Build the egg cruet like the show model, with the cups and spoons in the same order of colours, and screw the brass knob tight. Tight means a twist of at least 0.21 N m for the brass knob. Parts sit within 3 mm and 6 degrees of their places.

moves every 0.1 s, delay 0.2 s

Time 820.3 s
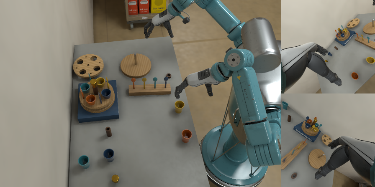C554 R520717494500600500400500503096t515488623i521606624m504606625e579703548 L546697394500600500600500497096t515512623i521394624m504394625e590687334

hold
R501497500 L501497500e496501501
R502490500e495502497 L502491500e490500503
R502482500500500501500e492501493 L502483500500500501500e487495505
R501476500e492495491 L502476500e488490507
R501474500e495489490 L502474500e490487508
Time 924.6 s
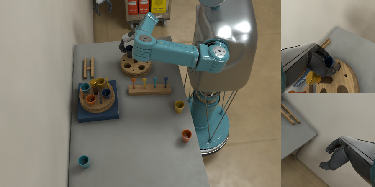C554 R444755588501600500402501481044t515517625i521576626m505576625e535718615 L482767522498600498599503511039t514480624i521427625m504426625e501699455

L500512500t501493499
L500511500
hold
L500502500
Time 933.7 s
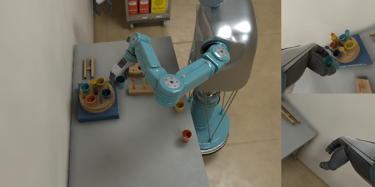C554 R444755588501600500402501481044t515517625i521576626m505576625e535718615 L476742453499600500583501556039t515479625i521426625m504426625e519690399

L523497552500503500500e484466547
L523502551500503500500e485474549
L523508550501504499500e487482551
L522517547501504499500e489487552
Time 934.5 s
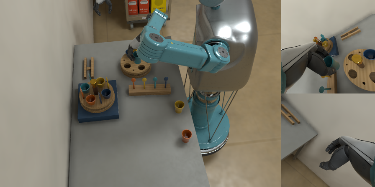C554 R444755588500600500402500481044t515517625i521576626m505576625e535718615 L496748494500600499588501548039t515479625i521426625m504426625e507678440

L503530506
L501520502
L501509500
L500502500500501500500
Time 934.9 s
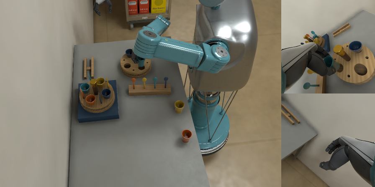C554 R444755588500600500402500481044t515517625i521576626m505576625e535718615 L498762499500600500589500545039t515479625i521426625m504426625e504686446

hold
hold
L500501500499500499500
L500503500499500498500
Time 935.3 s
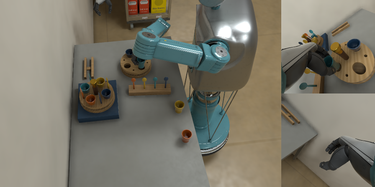C554 R444755588500600500402500481044t515517625i521576626m505576625e535718615 L498763499500600500590500544039t515479625i521426625m504426625e504686446

L500506501
L500507500
L500508500
L500509500
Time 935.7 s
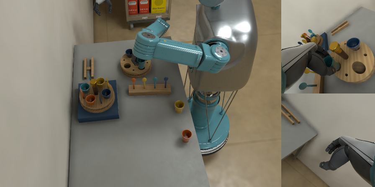C554 R444755588500600500402500481044t515517625i521576626m505576625e535718615 L498765499502600499590499544039t515479625i521426625m504426625e503688447

L500511500499500500500
L501512500
L500511500
L500510500
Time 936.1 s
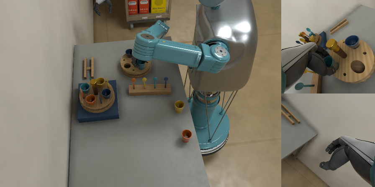C554 R444755588500600500402500481044t515517625i521576626m505576625e535718615 L498770499502600498590499545039t515479625i521426625m504426625e502691448

L500507500
hold
hold
L500501500t501494499i499503500m500502500
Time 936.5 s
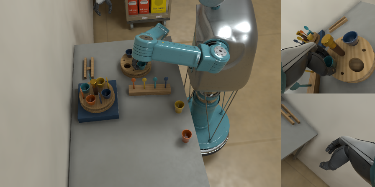C554 R444755588500600500402500481044t515517625i521576626m505576625e535718615 L498773499502600498590500545039t515479625i521426625m504426625e502693449

Lt500498500i500501500m500501500
L500502500t500501500i500499500m500499500
L500501500t500501500m500499500
L500493500t500502500i500498500m500498500
L500482500t500503500i500497500m500497500e503485496
L500475500501500500500t500507500i500494500m500494500
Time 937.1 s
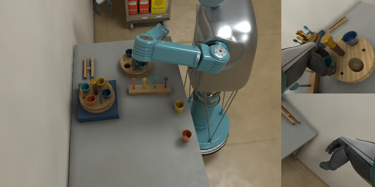C554 R444755588501600500402501481044t515517625i521576626m505576625e535718615 L498772499502600498590499544042t515481625i521424625m504424625e502692449

L500473500501500501500t500511500i500489500m500490500
L500476500501500501500i500492500m500493500
L500481500m500496500
L500490500
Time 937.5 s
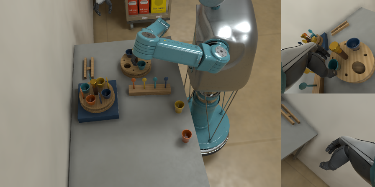C554 R444755588500600500402500481044t515517625i521576626m505576625e535718615 L498762499501600499590500544061t515491625i521415625m504415625e504685446

hold
hold
L500500500 B499499501
B497492508
B494479521
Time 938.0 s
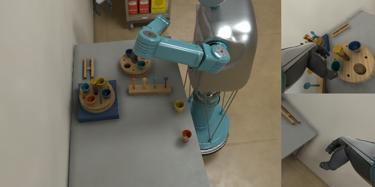C554 R444755588501600500402501481044t515517625i521576626m505576625e535718615 L498759499501600500589500545064t515493625i521414625m504414625e504684445

B491463536
L501500502500500501500 B488452546
B487447551
L500500500 B487448550
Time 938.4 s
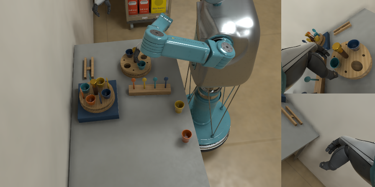C554 R441755586501600500404501471044t515517625i521576626m505576625e530718621 L504759502500600500585500553064t515493625i521414625m504414625e516684449

B488454545
B491466534
B495481519
hold
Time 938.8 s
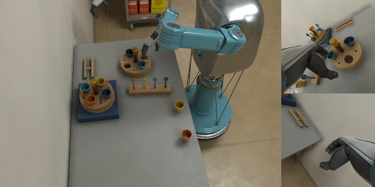C554 R439755584501600500409500459044t515517625i521576626m505576625e522718630 L513759509500600500577500564064t515493625i521414625m504414625e531684458

hold
hold
hold
hold
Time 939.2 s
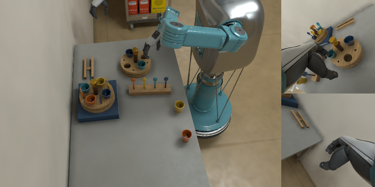C554 R439755582500600500409501458044t515517625i521576626m505576625e521718630 L513759509500600500576500565064t515493625i521414625m504414625e532684458

hold
hold
L499492496500503500500
L497485489500507500500
L493482478500511500500
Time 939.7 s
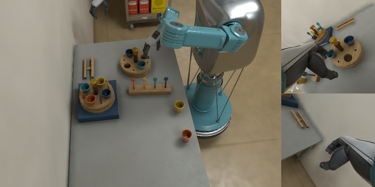C554 R439755583500600500409500458044t515517625i521576626m505576625e521718630 L513759509500600500577500564064t515493625i521414625m504414625e532683457

L490484467500514500500
L488488457500516500500
L489492450500518500500e541503438
L491495447500519500500e549507439
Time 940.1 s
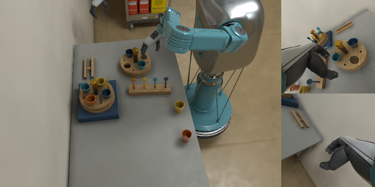C554 R439755583500600500409500458044t515517625i521576626m505576625e521718630 L510752498500600500586500550064t515493625i521414625m504414625e541681439

L494498447500519500500
L499500447500519500500
L503502446500519500500
L509504446500519500500
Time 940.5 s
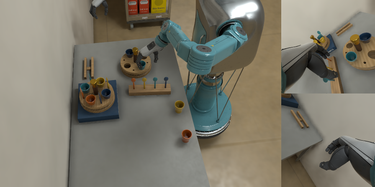C554 R439755583500600500409500458044t515517625i521576626m505576625e521718630 L506751476500600500597500525064t515493625i521414625m504414625e563687414

L515505448500519500500
L523507452499519500500
L530508457499519500500
L537510464500519500500
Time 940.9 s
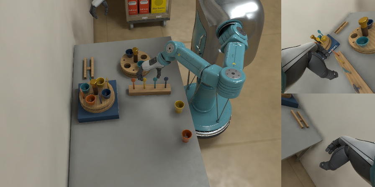C554 R439755583500600500409500458044t515517625i521576626m505576625e521718630 L510752454500600501600500498064t515493625i521414625m504414625e591701402

L542512470500519500500e563542506
L546515477499519500500e558541513
L546517483499519500500e552536518
L542520488499517499500e543527519
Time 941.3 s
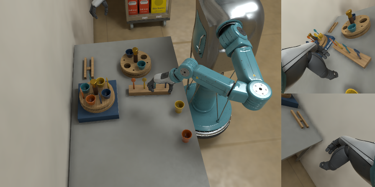C554 R439754583500600500409500458044t515517625i521576626m505576625e521718630 L526757440499600501596501471064t515493625i521414625m504414625e618718403

L534521492500515499500e532519517
L522520496500512499500
L513518498499508499500
L506512499499504499500
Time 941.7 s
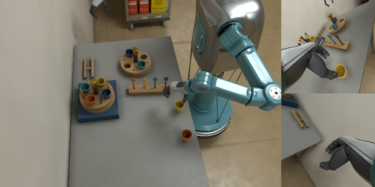C554 R439755583500600500409500458044t515517625i521576626m505576625e521718630 L542765435499600501587501450064t515493625i521414625m504414625e632727410

hold
hold
hold
hold
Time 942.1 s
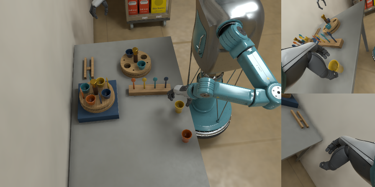C554 R439755583500600500409500458044t515517625i521576626m505576625e521718630 L544769435500600500584500445064t515493625i521414625m504414625e633727411

L500509500500501500500
L499518499
L500522499e500502501
L500519500e501503501
L500511500e501503501
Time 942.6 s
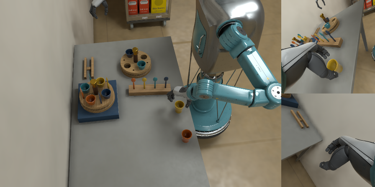C554 R439755583500600500409500458044t515517625i521576626m505576625e521718630 L544773435500600500583500445064t515493625i521414625m504414625e633727411

hold
hold
hold
hold
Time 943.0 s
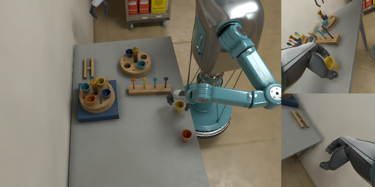C554 R439754583500600500409500458044t515517625i521576626m505576625e521718630 L544777435500600500583500445064t515493625i521414625m504414625e634728411

Lt500495500i500506500m500506500
Lt500490500i500512500m500511500
Lt500489500i500513500m500512500
Lt500490500i500505500m500505500
Lt500497500i500504500m500505500
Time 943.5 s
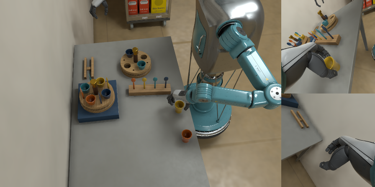C554 R439755583500600500409500458044t515517625i521576626m505576625e521718630 L544777435500600500583500445046t515485625i521424625m504424625e634728411

Li500502500m500501500
Lt501496499i500505499m500503499
Lt501493498
L500495500t501491498i500505499m500504499
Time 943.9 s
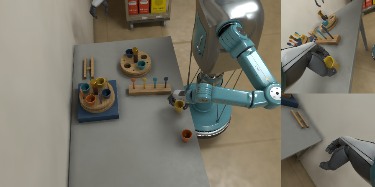C554 R439755583500600500409500458044t515517625i521576626m505576625e521718630 L544777435500600500583500445040t515482625i521427625m504427625e634728411

L500486500t500492499
L498476502
L496468504e493498496
L492462508i499505500
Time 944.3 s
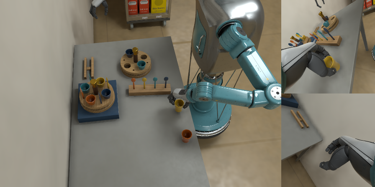C554 R439755583500600500409500458044t515517625i521576626m505576625e521718630 L544772435500600500583500445039t515481624i522428625m504427625e633727410

L486458514
L479460521
L474464526
L470470530
